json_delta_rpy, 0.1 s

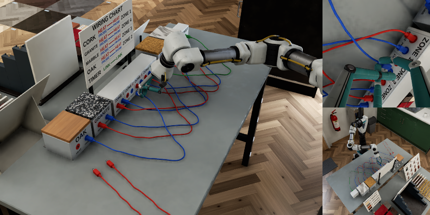R 723 -339 59, 45 -5 -89, 88 -11 45, 26, tips 0 37 173, 9 8 200, -5 7 200. Base. Camera 246 740 936, 28 -73 -62, -93 -36 0

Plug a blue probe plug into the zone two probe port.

{"arm": {"position": {"x": 4.6, "y": -3.7, "z": -3.0}, "rotation": {"roll": -0.2, "pitch": -0.1, "yaw": 0.3}}}
